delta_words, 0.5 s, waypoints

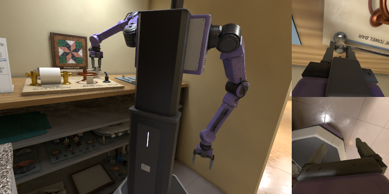R 413 662 841, 0 100 0, 90 0 -43, 94. L -391 121 1245, 1 100 0, -79 1 -61, 41. Base. Camera 1082, 2 27 96, 100 -7 0

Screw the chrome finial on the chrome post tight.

R right 0 L near 1 ccw 6 B500500500
